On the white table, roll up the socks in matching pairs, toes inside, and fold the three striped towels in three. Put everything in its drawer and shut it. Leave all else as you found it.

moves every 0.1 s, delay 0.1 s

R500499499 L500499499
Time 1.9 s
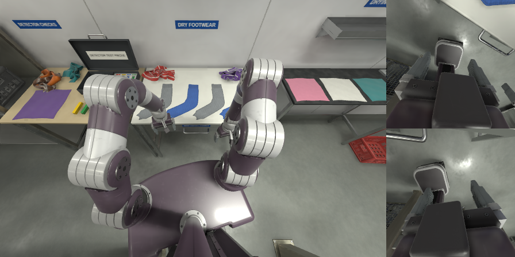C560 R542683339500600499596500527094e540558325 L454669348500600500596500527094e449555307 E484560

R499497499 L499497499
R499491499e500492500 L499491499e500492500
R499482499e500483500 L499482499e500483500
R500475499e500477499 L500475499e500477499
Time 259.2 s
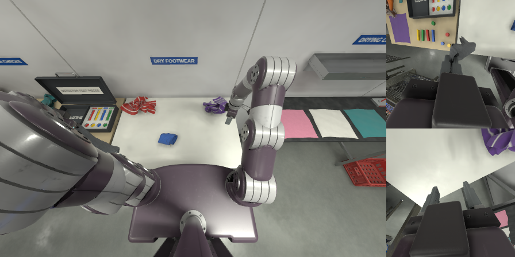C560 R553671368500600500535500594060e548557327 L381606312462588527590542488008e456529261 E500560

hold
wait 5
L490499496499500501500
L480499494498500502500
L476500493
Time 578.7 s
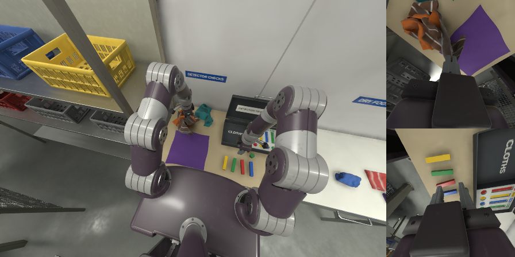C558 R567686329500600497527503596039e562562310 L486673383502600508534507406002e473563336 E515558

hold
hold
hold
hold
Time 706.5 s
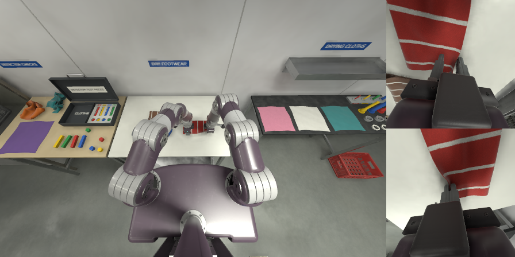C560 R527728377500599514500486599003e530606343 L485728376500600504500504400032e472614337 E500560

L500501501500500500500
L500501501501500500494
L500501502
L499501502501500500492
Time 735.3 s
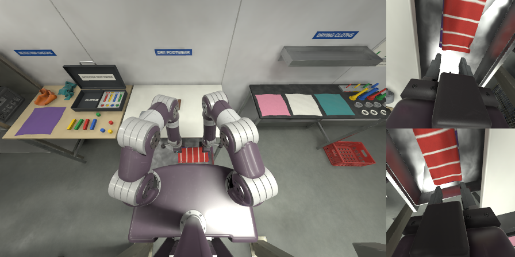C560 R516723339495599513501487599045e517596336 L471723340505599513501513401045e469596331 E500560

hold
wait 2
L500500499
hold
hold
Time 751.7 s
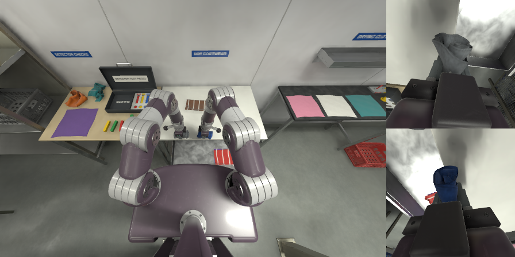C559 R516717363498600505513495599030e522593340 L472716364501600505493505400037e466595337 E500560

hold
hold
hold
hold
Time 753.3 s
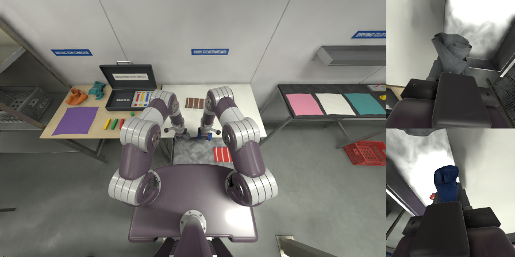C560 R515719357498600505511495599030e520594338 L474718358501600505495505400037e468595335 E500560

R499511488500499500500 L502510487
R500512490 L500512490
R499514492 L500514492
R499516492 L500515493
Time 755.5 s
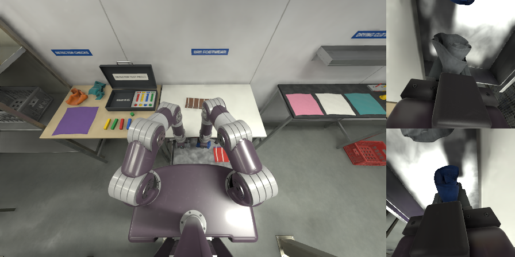C560 R514736350498600505509495599030e517610339 L474735351502600505496505400037e470611334 E500560

R500516495501500500500 L500516496
R500515495 L500516496501500500500
R500515495 L500515495
R500515494 L500515494
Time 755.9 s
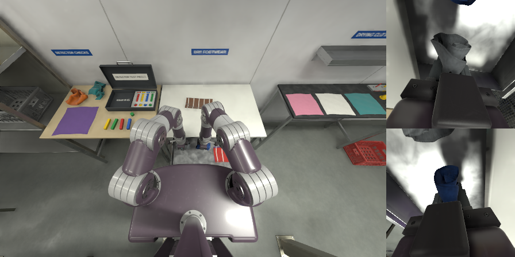C560 R514743348498600505509495599030e517617338 L474743349502600505496505400037e470618333 E500560

R500515493501500501500 L500514493501500500500
R500514493 L500514493
R500514493 L500514493501500499500
R500515492501500500500 L500515492501500499500
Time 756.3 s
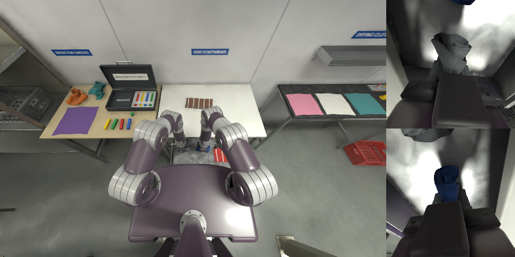C560 R514750346497600506509494599030e517624337 L474749347502600506496506400037e470624332 E500560

R500514491 L500515490
R500514490 L500514489501500499500
R500513489501500501500 L500513489
R500512489 L500511490
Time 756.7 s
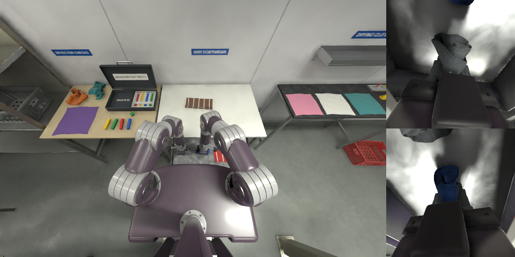C560 R514756342497600507509493599030e516630335 L474756343503600507496507400037e470631329 E500560

R500510489 L499510489501500500500
R500508490501500500500 L500508489
R500507489 L500507489
R501508488 L500507489500500499497
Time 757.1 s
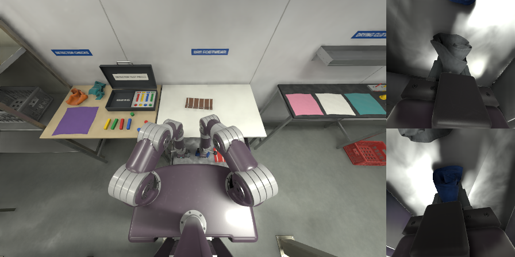C560 R514760339497600509509492599030e515633334 L474760339503600508495508400036e471633328 E500560

R501508491 L500508492500499499509
Re501508497 L500507497501499500497e503507507
hold
L500507502501500499500
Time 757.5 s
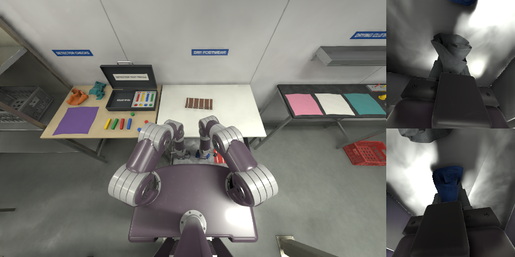C559 R514759338497600509510491599030e515633334 L474759338502600507496507400032e472633331 E500560

hold
L500507501
hold
hold
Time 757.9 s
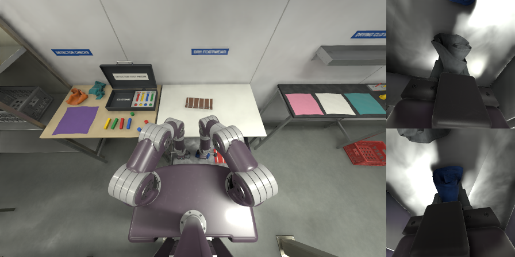C560 R514759338497600509510491599030e515632334 L474759338503600507496507400032e472633331 E500560

hold
R501502498498500500500 L500502501500500500497
R501498498497500500515 L500497501500500500513
R500497499 L500496502500500500500
R500498499499500499520 L500497500500500500516
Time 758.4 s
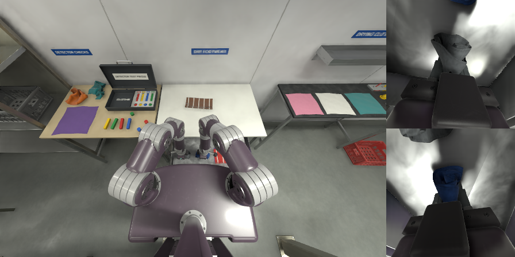C560 R514758336497600507510494599045e515631333 L474758337502600506496506400045e472631330 E500560

R500498498499500499500
R500499498499500500515 L500499498500500500515
R500499500 L500499499
R500500500500500500516 L500499500499500500516
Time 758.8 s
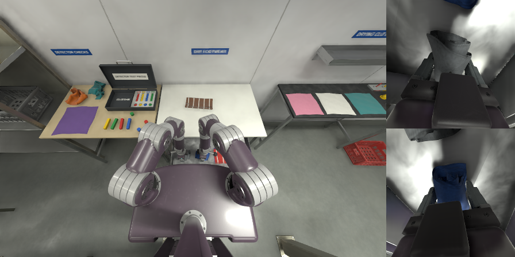C560 R514758336498600505510495599076e515631333 L474758337502600506496506400076e472631330 E500560

hold
R500499499499500500500 L500499499
R500493499 L500494499
R500487499 L500488499
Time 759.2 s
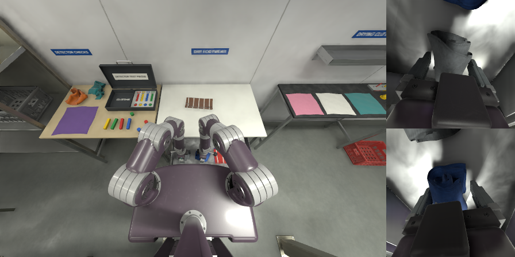C560 R514758336498600505510496599092e515630333 L474757337502600505496505400092e472630330 E500560

R500480499 L500480499
R500474500 L500473500
R500470500 L500470500
R500469499500500499494 L500470499500500500494
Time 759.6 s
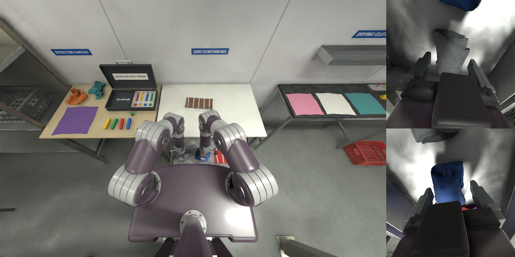C560 R514749336498600505510495599092e514620335 L474748337502600505496505400092e473620332 E500560

R500471500 L500471500
R500473501500499500495 L500472502500500500492
R501473503 L500473504
R501472505501500500494 L501473505500500500495
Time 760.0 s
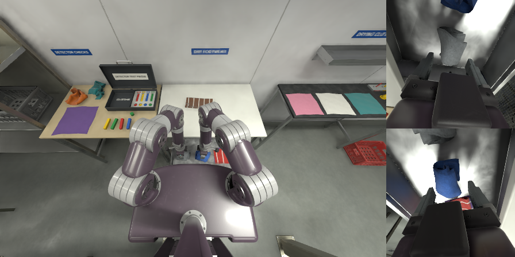C560 R514736336498600505509495599081e514608336 L474736338502600506496506400081e472608332 E500560

R500472507 L501472507
R500474507 L500473507501500500500
R500483505500500500500e501484504 L500483504e498486498
Re500495503 L500494501e500495502
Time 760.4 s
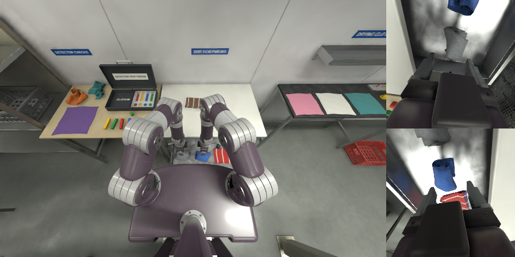C560 R514725340498600506509494599075e515598336 L474725341503600507496507400076e471598331 E500560

L500499500
R500500499
R500497501500500500493 L500497502500500500493
R503489512501500500500 L500490515500501500500
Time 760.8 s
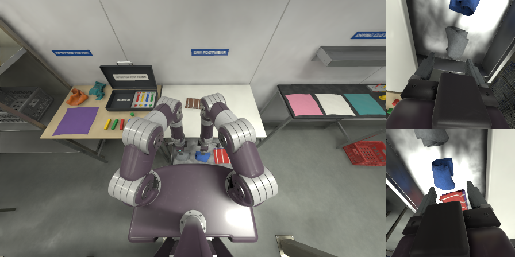C560 R514727340498600506509494599075e515599336 L474726341503600506496507400073e472600332 E500560

R505481525501499500493 L499482530501501500493
R506479532501499500500 L499480537501501501500
R506481534501499500493 L500482538501501501494
R506485534 L501486538501502500500
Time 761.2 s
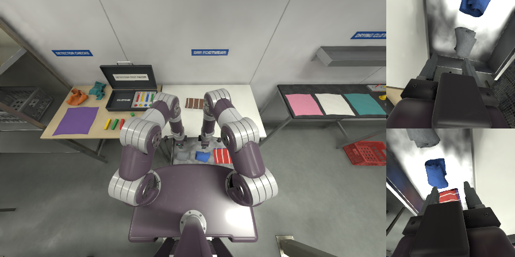C560 R516720350498600507508493599054e521592338 L474720353502600507494507400055e469594334 E500560

R505490534 L500490538
R504495535 L500495537500501500500
R504497536500500500497 L501498537500500501496
R504499535499500499500 L502500536499500501500
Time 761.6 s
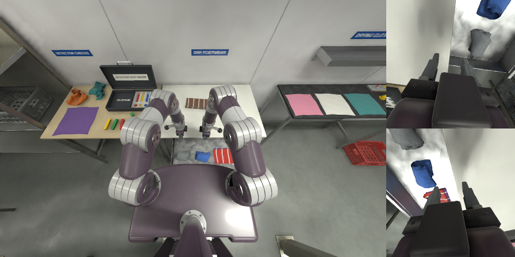C560 R518716365498600507508493599052e525593340 L474716369502600507492507401051e466597338 E500560

R503499536499500499500 L503499536
R502499536499500499500 L504499536499500500500
R502499534 L504499533
R502499521 L502499520
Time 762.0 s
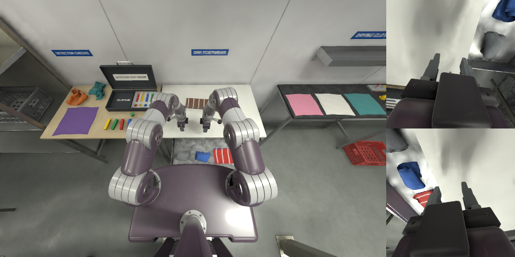C560 R519716381499600505507495600052e527600342 L476716385502600505492505400051e466605341 E500560

R501499507
hold
hold
R499499499500500500500 L500499499500500501500
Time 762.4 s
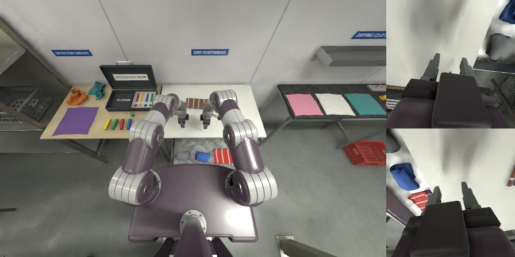C560 R520716385499600505508495600052e527601343 L476716388502600505492505400051e465606341 E500560

hold
L500500500500500500500 B506499500
B517496500
L500500500 B529493500
